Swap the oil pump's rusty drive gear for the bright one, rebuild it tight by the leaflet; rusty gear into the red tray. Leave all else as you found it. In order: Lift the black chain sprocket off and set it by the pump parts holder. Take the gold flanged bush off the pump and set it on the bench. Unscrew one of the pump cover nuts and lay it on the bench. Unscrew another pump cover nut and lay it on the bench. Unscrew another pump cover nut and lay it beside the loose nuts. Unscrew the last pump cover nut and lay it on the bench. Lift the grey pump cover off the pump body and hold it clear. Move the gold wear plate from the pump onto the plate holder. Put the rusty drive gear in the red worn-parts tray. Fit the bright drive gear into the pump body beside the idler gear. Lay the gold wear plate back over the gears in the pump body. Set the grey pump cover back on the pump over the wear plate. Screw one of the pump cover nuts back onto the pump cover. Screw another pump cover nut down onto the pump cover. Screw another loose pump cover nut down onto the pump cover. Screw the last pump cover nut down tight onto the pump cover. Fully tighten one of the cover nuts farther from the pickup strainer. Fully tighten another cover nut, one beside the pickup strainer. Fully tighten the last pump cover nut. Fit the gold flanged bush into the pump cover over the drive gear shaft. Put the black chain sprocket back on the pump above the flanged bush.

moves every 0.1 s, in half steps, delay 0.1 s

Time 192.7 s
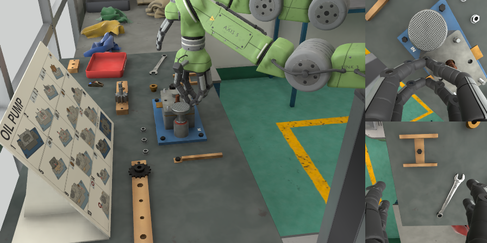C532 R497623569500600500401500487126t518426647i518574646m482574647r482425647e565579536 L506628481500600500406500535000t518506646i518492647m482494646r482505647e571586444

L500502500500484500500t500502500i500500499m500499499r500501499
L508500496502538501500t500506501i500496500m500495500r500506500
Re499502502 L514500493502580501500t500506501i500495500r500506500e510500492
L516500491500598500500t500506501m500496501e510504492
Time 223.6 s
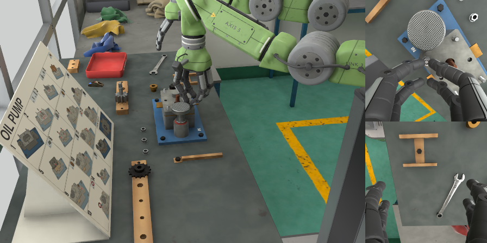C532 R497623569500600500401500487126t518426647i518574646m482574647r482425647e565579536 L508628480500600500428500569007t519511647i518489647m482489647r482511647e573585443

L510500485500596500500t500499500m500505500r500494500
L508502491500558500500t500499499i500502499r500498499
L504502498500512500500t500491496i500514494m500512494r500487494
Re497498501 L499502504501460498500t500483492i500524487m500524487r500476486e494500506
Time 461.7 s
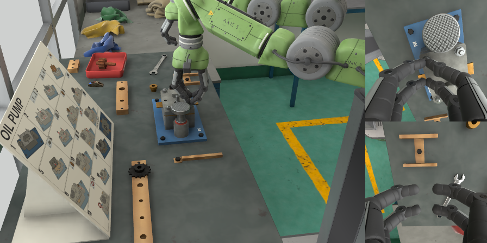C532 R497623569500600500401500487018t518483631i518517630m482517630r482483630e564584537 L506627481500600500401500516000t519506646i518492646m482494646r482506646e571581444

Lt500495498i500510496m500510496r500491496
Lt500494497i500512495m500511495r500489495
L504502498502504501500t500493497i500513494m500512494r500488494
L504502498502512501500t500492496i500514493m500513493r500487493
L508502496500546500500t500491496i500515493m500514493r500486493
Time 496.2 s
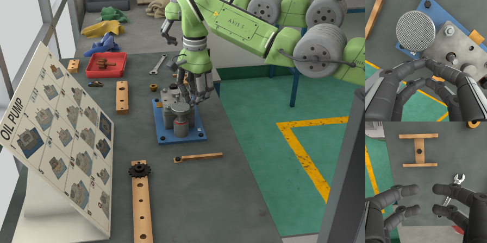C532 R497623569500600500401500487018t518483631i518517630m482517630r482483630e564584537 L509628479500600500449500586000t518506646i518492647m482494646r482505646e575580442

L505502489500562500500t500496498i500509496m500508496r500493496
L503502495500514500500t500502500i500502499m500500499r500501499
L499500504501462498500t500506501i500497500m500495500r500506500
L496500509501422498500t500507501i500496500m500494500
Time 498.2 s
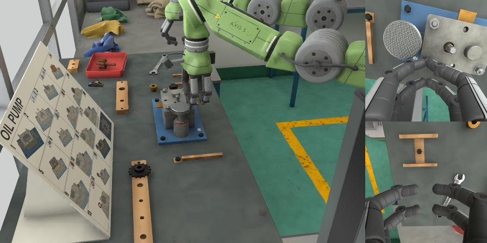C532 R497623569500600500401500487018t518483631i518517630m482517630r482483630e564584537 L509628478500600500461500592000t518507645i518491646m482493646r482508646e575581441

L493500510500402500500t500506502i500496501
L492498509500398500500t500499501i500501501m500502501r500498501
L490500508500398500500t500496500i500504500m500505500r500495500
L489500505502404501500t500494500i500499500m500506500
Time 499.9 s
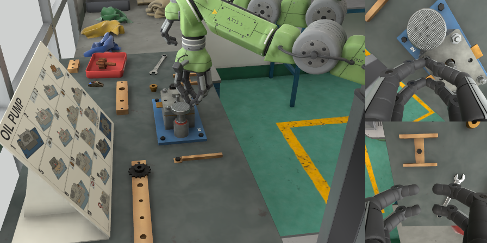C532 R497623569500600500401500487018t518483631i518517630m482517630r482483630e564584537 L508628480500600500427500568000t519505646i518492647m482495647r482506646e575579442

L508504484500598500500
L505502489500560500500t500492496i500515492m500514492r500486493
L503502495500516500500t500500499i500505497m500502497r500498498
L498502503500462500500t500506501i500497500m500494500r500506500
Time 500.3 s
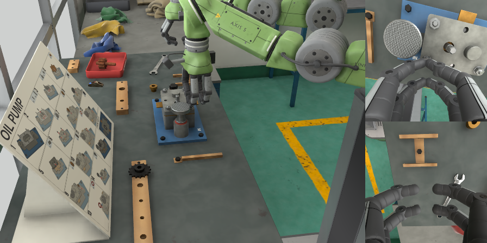C532 R497623569500600500401500487018t518483631i518517630m482517630r482483630e564584537 L509628478500600500471500596000t519505646i518492647m482495646r482505646e576581441

L496500509500420500500t500507501i500496500m500494500
L495500511501402498500t500507502i500495501m500495501r500505501
L492500509500398500500t500499501i500501501m500502501r500498501
L490500508500398500500t500496500i500504500
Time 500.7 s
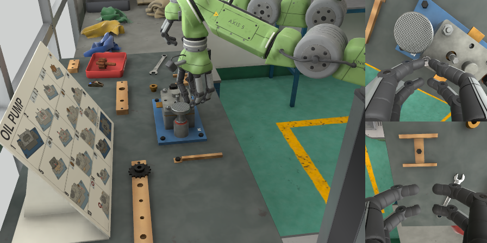C532 R497623569500600500401500487018t518483631i518517630m482517630r482483630e564584537 L508629479500600500431500573006t519512646i518489646m482489646r482511646e575578442

L489500505502404501500t500494500i500501500m500505500r500495500
L494500501502440501500t500498499i500502499m500502499r500499499
L501500498500488500500t500494497i500510496m500508496r500492496
L511502495499542502500
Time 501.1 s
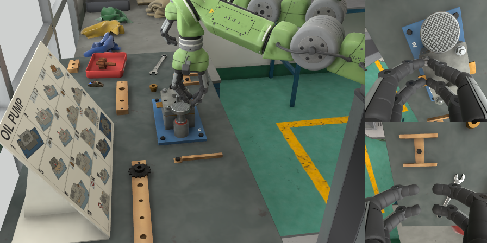C532 R497623569500600500401500487018t518483631i518517630m482517630r482483630e564584537 L506628481500600500402500518003t519509647i518490647m482493647r482507647e573575443

L514502493499582502500t500493498m500508497r500491497
L517502490495600504500t500494498i500510497m500509497r500491497
L515504488494604506500i500510496
L515504486492606509500t500496498i500509496m500508497r500493497
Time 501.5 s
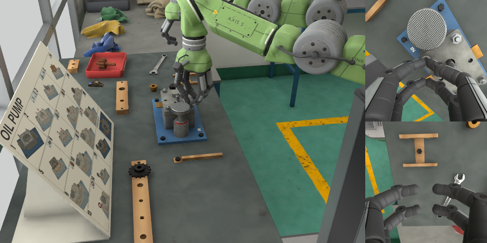C532 R497623569500600500401500487018t518483631i518517630m482517630r482483630e564584537 L508628480497600498427499568000t519506646i518492647m482494646r482506646e576579442

L513506485493600510500t500496498i500510496m500508496r500492496
L510504490496564507500t500495497i500511495m500510495r500490495
Lt500494497i500512494m500511494r500489494
L504504498500506500500t499493497i500513494m500512494r500488494
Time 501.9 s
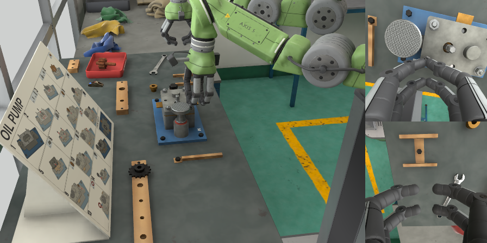C532 R497623569500600500401500487018t518483631i518517630m482517630r482483630e564584537 L509629478490599497474500597000t519506645i518492646m482494646r482506646e580586441

Lt499492496i500515493m500513493r500487493
Lt500491496i500516492m500515493r500486493
L503498499500500500500t500490495i500517491m500516492r500484492
Lt500489495i500519490m500517491r500483491
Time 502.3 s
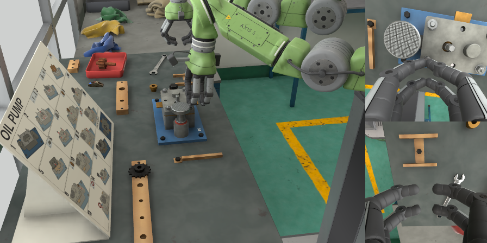C532 R497623569500600500401500487018t518483631i518517630m482517630r482483630e564584537 L509629478490599498474500597000t519506645i518492646m482495646r482505646e580586440

hold
Lt500488494i500521489m500519490r500481490
Lt500487493i500522488m500520489r500480489
Lt500491495i500517491m500515492r500485492
Lt500501499i500505497m500502498r500498498
Lt500509501i500494500m500491501r500509501
Lt499511502i500492500m500488501r500512501
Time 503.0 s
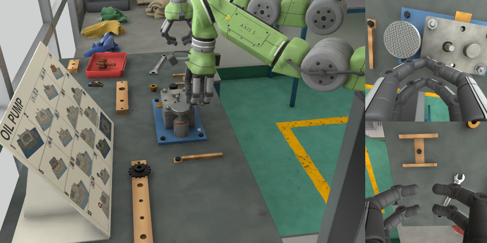C532 R497623569500600500401500487018t518483631i518517630m482517630r482483630e564584537 L509629478490599497474500597000t519507645i518492646m482493645r482507645e580586441

Lt499511502i500490500m500490501r500510501
L502500497t500504501i500495501
hold
hold
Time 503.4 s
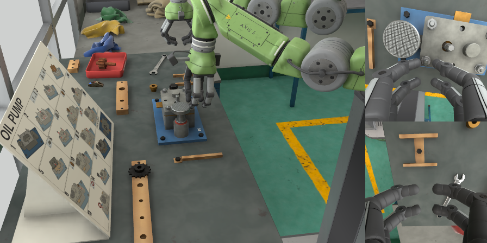C532 R497623569500600500401500487018t518483631i518517630m482517630r482483630e564584537 L509629478490599497475500597017t519516647i518483647m482483647r482517646e580586440

Lm500501500r500499500
hold
L503496499501494498500
L500496500501484498500
L496494502501466498500
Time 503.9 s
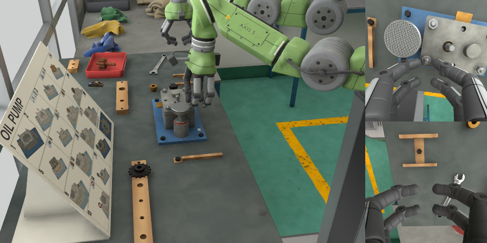C532 R497623569500600500401500487018t518483631i518517630m482517630r482483630e564584537 L509628478491600497469500595016t519516647i518484647m482484646r482516646e579586441

L495494504502448497500
L494490506503432495500
L493490507504422493500
L493490507506418494500
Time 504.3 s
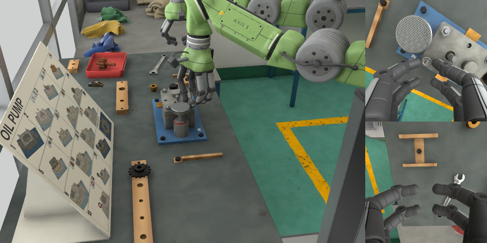C532 R497623569500600500401500487018t518483631i518517630m482517630r482483630e564584537 L508627479496600496430500571016t519516647i518484647m482484646r482516646e575580443

L494490506508420496500
L495492504507430497500
L496492502504444498500
L497496501503466499500
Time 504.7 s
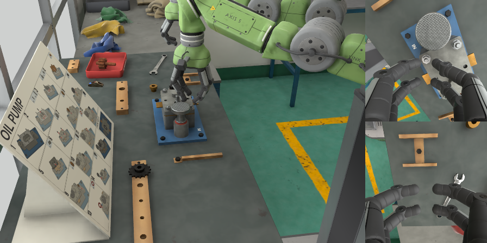C532 R497623569500600500401500487018t518483631i518517630m482517630r482483630e564584537 L506626481500600499405500531016t519516647i518484647m482484646r482516646e573576443

hold
hold
L504498498
hold
L504502498500502500500
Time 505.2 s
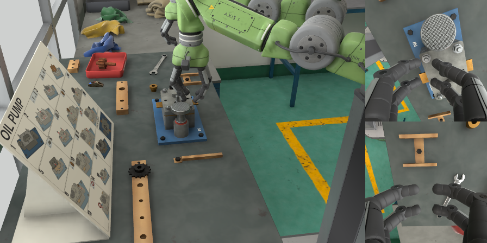C532 R497623569500600500401500487018t518483631i518517630m482517630r482483630e564584537 L506625481500600500402500522016t519516647i518484647m482484646r482516646e573575443

L504506498500504500500
L504510498500506500500
L503514499500506500500
L503516499
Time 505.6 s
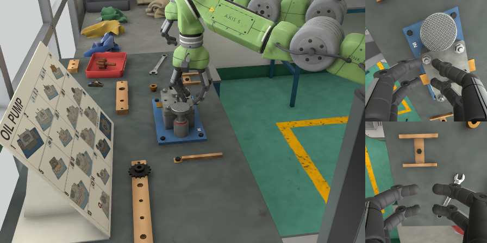C532 R497623569500600500401500487018t518483631i518517630m482517630r482483630e564584537 L506627481500600500403500525016t519516647i518484647m482484646r482516646e573575443

L504514498500502500500
hold
hold
Lt500497499i500503499m500501500r500499500
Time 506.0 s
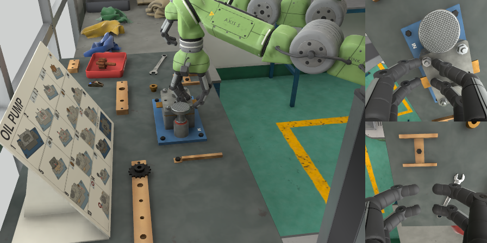C532 R497623569500600500401500487018t518483631i518517630m482517630r482483630e564584537 L506630481500600500403500526016t519516647i518484647m482484646r482516646e573577443

Lt500494499i500506499m500505500r500496500
L501500498t500494500i500506500
Lt500501500i500505500m500505500r500496500e497522501
Li500499500m500505500r500495500
L504500498i500500499m500505500
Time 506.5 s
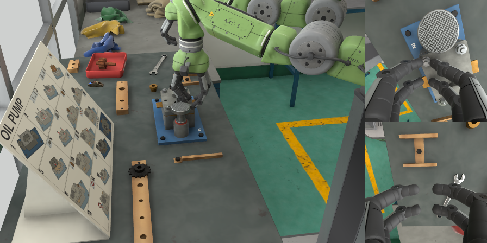C532 R497623569500600500401500487018t518483631i518517630m482517630r482483630e564584537 L506630481500600500403500526010t519514647i518487647m482489647r482512646e573578443

Lm500505500r500495500e500512500
Lm500505500r500495500
Lm500501500r500498500
Lt500491497i500514495m500513494r500488494
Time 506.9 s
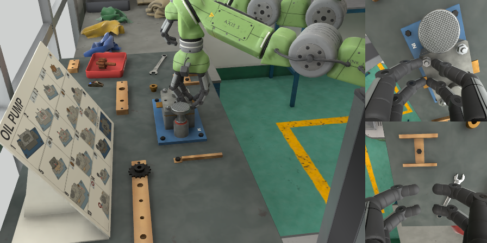C532 R497623569500600500401500487018t518483631i518517630m482517630r482483630e564584537 L506630481500600500403500526012t519515646i518486647m482493647r482507647e573579443

Lt500480491i500528485m500527483r500474484
Lt500472484i500539474m500538471r500463472
Lt500475485i500536476m500536473r500465474
Lt500482489i500531479m500534475r500466476
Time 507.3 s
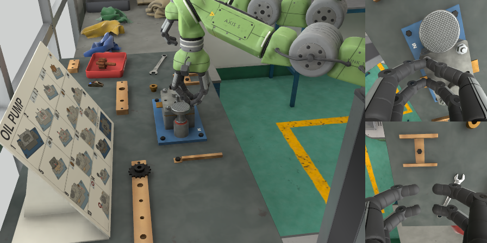C532 R497623569500600500401500487018t518483631i518517630m482517630r482483630e564584537 L506629481500600500403500526000t519506643i518493644m482496645r482505645e573579443

Lt500481488i500532478m500535474r500466475
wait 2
L504504498500524500500
L508504496499548502500
L511504495498558503500
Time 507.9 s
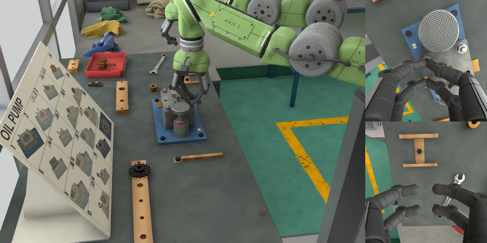C532 R497623569500600500401500487018t518483631i518517630m482517630r482483630e564584537 L507629481500600499407500537000t519506643i518493644m482496645r482505645e573580443

L509504494496558502500
L509504494495558504500
L509504494497558505500
L509506494496558507500
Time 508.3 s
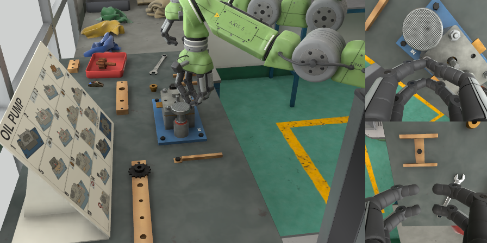C532 R497623569500600500401500487018t518483631i518517630m482517630r482483630e564584537 L508629480496600497430500571000t519507643i518493644m482496645r482505645e576584443

L508506491494558508500
L508506491495560511500
L507506493495556511500i500532478r500466476
L506502494497536508500t500487493i500524486m500526483r500475484
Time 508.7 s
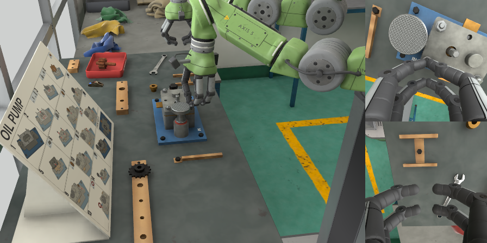C532 R497623569500600500401500487018t518483631i518517630m482517630r482483630e564584537 L509630478489599496460500592000t519507643i518493644m482496645r482505645e579588441

L503498499500508500500t500498500i500507497m500506496r500493496
L498496506504464491500t499507503i500494502m500491501r500508501e478486511
L493494510507424486500t499509503i500492502m500490501r500509501
L490496510510406485500t500510503i500491502
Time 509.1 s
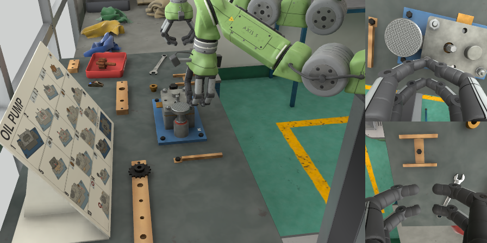C532 R497623569500600500401500487018t518483631i518517630m482517630r482483630e564583537 L509629478488599496464499593000t519507644i518492645m482494645r482507645e579589441

L489496509510402490500i500492502r500505501
L489496505509402494500t500501501i500498501
L489498502507410497500t500499500i500501500m500501500
L496500499504442498500t500495498i500508497m500506498r500495498
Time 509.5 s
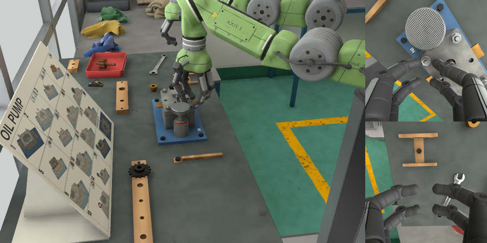C532 R497623569500600500401500487018t518483631i518517630m482517630r482483630e564583537 L506629481500600499408500539017t518516647i518483647m482486646r482514646e573580443

L500504500t500496499i500504499m500502500r500498500
Lt500495500i500505500m500504500r500496500
Lt500502501i500500501m500503501r500498501
Li500498501r500497501
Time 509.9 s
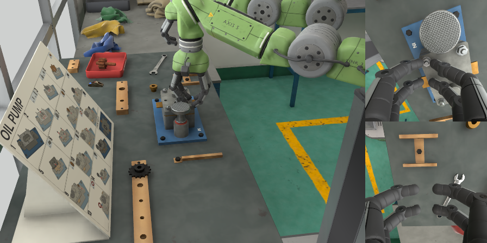C532 R497623569500600500401500487018t518483631i518517630m482517630r482483630e564583537 L506630481501600500403501523009t518513646i518488646m482489646r482512646e572579444

Lm500504500r500496500
Li500499500m500505500r500496500
Lr500495500
Lt500494498i500508497m500506497r500494497
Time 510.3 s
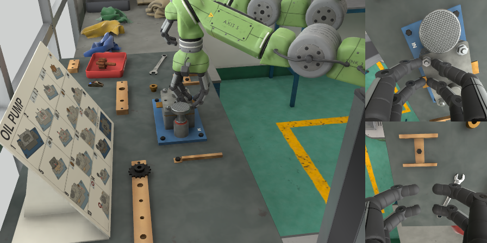C532 R497623569500600500401500487018t518483631i518517630m482517630r482483630e564583537 L506630481501600500403501523013t518515647i518486647m482493647r482508646e572579443

Lt500483493i500524489m500521488r500478488
Lt500474486i500537478m500534476r500466476
Lt500473484i500538474m500537472r500464473
Lt500482489i500532479m500534475r500466476
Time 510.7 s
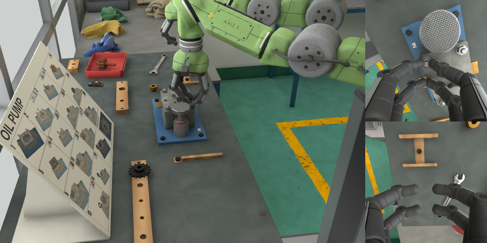C532 R497623569500600500401500487018t518483631i518517630m482517630r482483630e564583537 L506629481500600500403500523000t518506643i518492645m482495646r482505645e572579443

Lt500480488i500533478m500535475r500466476
Li500534477m500535474r500465475
hold
L502504497502504501500
L505504496499522502500
L508504496499540502500
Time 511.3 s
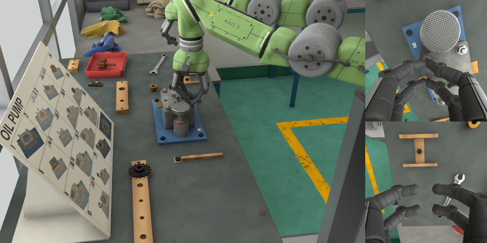C532 R497623569500600500401500487018t518483631i518517630m482517630r482483630e564583537 L506629481500600500403500526000t518506644i518492645m482496645r482505645e573580443

L508504496497550501500
L509504494497552501500
L509504494496552502500
L509506494495554504500
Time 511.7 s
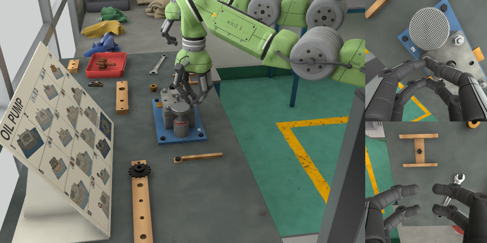C532 R497623569500600500401500487018t518483631i518517630m482517630r482483630e564583537 L508629480499600498418500557000t519507644i518492645m482496645r482505645e574582443

L507506493497554505500
L508506491496554507500
L508506491494554508500
L506506492496550507500t499479487
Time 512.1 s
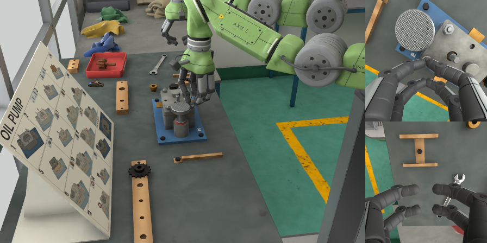C532 R497623569500600500401500487018t518483631i518517630m482517630r482483630e564583537 L509629479494600496441499580000t520507644i518492645m482496645r482505645e576585442

L503502495498532503500t499485492i500526484m500526483r500474484
L502500497t499498499i500508496m500506496r500494496
L501498498t499508502i500494501m500490501r500509501
L501494498500502500500t499509502i500492501m500489501r500510501
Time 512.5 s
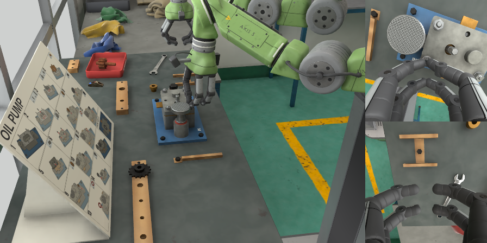C532 R497623569500600500401500487018t518483631i518517630m482517630r482483630e564583537 L509629478490599496460500592000t519507644i518491645m482495645r482506645e579588442

L503486499t499510503i500491502r500509502
L504480498t500505501i500495501
L504484498t500501500
L504490498t500499500
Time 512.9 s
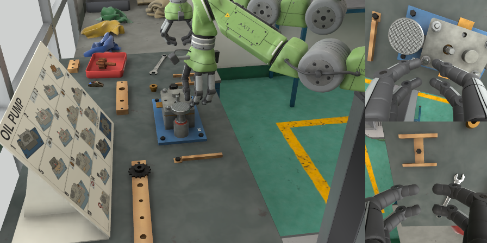C532 R497623569500600500401500487018t518483631i518517630m482517630r482483630e564583537 L509627479490599496461500592017t518517647i518484647m482485646r482515647e579587442

hold
L501498498
L501498498
hold
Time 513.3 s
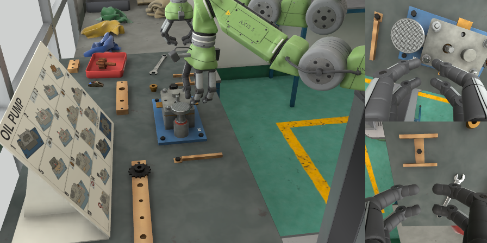C532 R497623569500600500401500487018t518483631i518517630m482517630r482483630e564583537 L509626478490599496461500592016t518516647i518484647m482484646r482515647e578586442

hold
L501492498502498497500
L501482498504492491500
L496476499506476487500e474476506
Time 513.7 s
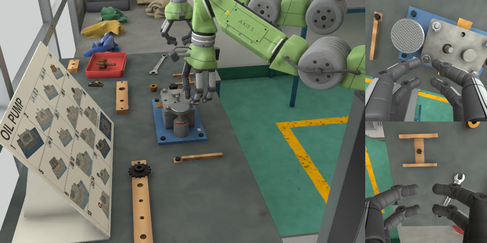C532 R497623569500600500401500487018t518483631i518517630m482517630r482483630e564583537 L509625479492600496460500592016t518516647i518484647m482484646r482515647e577584442

L491478503508458488500
L486482507506438492500
L483488510503422495500
L483492510503410499500
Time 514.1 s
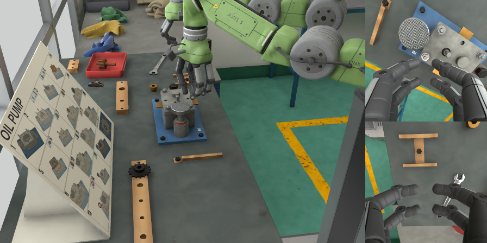C532 R497623569500600500401500487018t518483631i518517630m482517630r482483630e564584537 L507621480499600499436500577016t518516647i518484647m482484647r482515647e573579443

L484496513502406501500
L484498513502406501500
L482498512500406500500
L481500511500404500500
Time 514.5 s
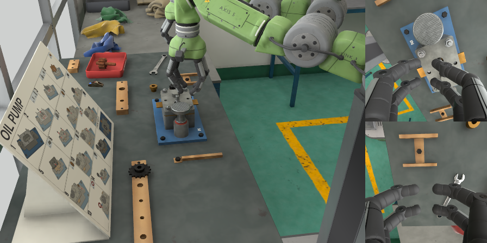C532 R497623569500600500401500487018t518483631i518517630m482517630r482483630e564584537 L503621483500600500401500511016t518516647i518484647m482484647r482515647e568572446

L482500512500404500500
L482498512501404503500
L482496512501404503500
L482498512502406501500
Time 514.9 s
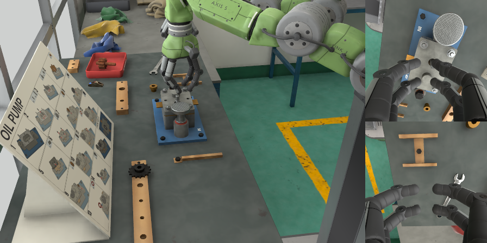C532 R497623569500600500401500487018t518483631i518517630m482517630r482483630e564584537 L498621486500600500417500444016t518516647i518484647m482484647r482515647e564567448

L483498510500406500500
L483498510500404500500
L484498513502404501500
L481498514502406501500
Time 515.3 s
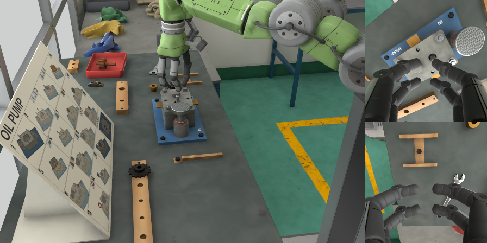C532 R497623569500600500401500487018t518483631i518517630m482517630r482483630e564584537 L494621489500600500465500406016t518516647i518484647m482484647r482515647e561564450

L482498512500404500500
L482498512500404500500
L484498513502406501500
L482498512501406503500
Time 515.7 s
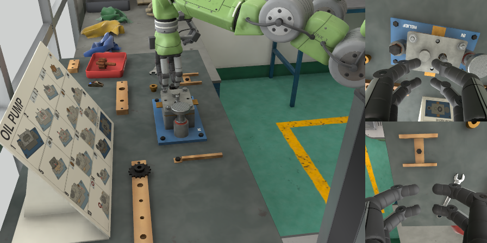C532 R497623569500600500401500487018t518483631i518517630m482517630r482483630e564584537 L489621492501600500542500409016t518516647i518484647m482484647r482515647e556562454

L483502510499410502500
L487508508502424501500
L491514506502440501500
L496518502502462501500
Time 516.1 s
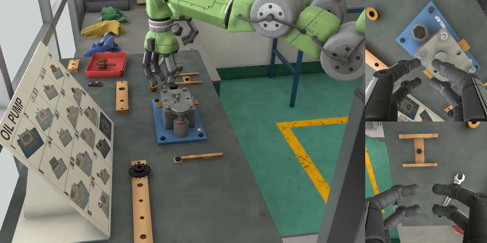C532 R497623569500600500401500487018t518483631i518517630m482517630r482483630e564584537 L486622495500600500586500449016t518516647i518484647m482484647r482515647e552562456

L499518502502480501500
L503512499
hold
hold
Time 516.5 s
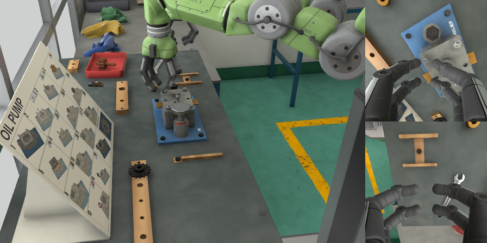C532 R497623569500600500401500487018t518483631i518517630m482517630r482483630e564583537 L485625495500600500593500462016t518516647i518484647m482484647r482515647e552563456

Le492554504
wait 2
L502502497500502500500
L501508498500504500500
L501512498500506500500
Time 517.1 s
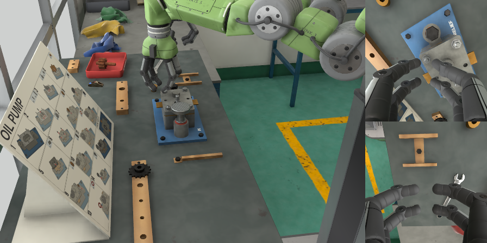C532 R497623569500600500401500487018t518483631i518517630m482517630r482483630e564583537 L485626495500600500592500461016t518516647i518484647m482484647r482515647e552563456

L501514498499506502500
L502514497
L504512498
L504506498
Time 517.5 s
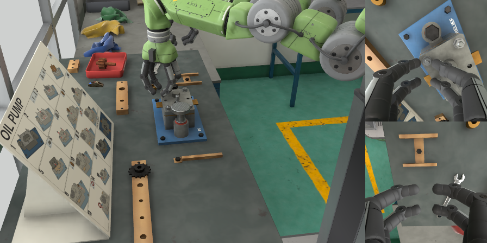C532 R497623569500600500401500487018t518483631i518517630m482517630r482483630e564584537 L484629495500600500591500458016t518516647i518484647m482484647r482515647e552565456

Le493530503
Le493528503
Lt500497500i500503500m500503500r500497500e493524503
Lt500495500i500505500m500505500r500495500e493522503
